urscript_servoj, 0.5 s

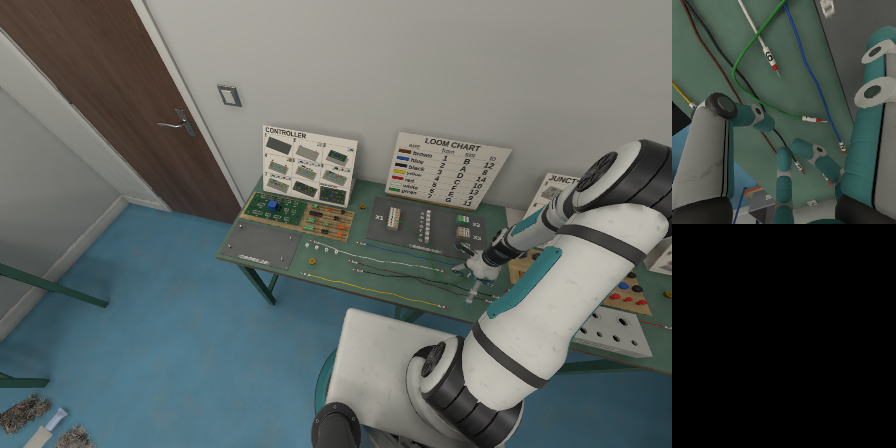R joints 25 42 119 0 19 57, 454 -186 911, 0 0 -100, 13 -99 0, 26, tips 0 -30 134, 112 -37 129, 10 13 133, -10 13 133, -112 -37 129. Torso joints 827. Base. Camera 10 203 1761, 53 14 -83, 25 -97 0
servoj([0.4408, 0.7280, 2.0767, -0.0015, 0.3338, 1.0025])
rq_move(213)
set_thumb([0.000, -0.030, 0.134])
set_index([0.112, -0.037, 0.129])
set_middle([0.010, 0.013, 0.133])
set_ring([-0.010, 0.013, 0.133])
set_little([-0.112, -0.037, 0.129])
set_torso([0.827])
set_base([0.000, 0.000, 0.0000])

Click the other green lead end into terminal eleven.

servoj([0.4436, 0.7488, 2.0632, 0.0104, 0.3317, 1.5704])
rq_move(224)
set_thumb([0.000, -0.018, 0.133])
set_index([0.113, -0.037, 0.129])
set_ring([-0.010, 0.014, 0.132])
set_base([0.000, 0.000, 0.0002])
